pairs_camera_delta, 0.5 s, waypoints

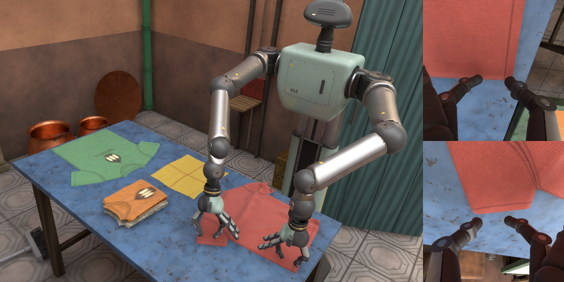R -12 328 1206, -9 98 18, 99 11 -10, 33, tips 0 -27 145, 23 102 129, 0 25 146, -23 102 129. L 261 394 1137, -6 87 49, 82 33 -47, 34, tips 0 27 145, 23 -101 131, 0 -25 147, -23 -98 133. Base. Camera 1716, 6 -87 -48

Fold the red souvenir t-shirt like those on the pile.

R: position x=+1 y=+16 z=+11 rotation rx=-0.4 ry=-0.1 rz=-1.0 grip=+1 thumb thumb_x=+0 thumb_y=-1 thumb_z=+0 index index_x=+0 index_y=+0 index_z=+0 middle middle_x=+0 middle_y=+0 middle_z=+0 ring ring_x=+0 ring_y=+0 ring_z=+0 | L: position x=-3 y=+18 z=+5 rotation rx=+1.2 ry=-0.6 rz=+1.2 grip=+1 thumb thumb_x=+0 thumb_y=+0 thumb_z=+0 index index_x=+0 index_y=-2 index_z=-2 middle middle_x=+0 middle_y=+0 middle_z=+0 ring ring_x=+0 ring_y=-4 ring_z=-4 | base forward=+0 left=+0 turn_left=+0.0
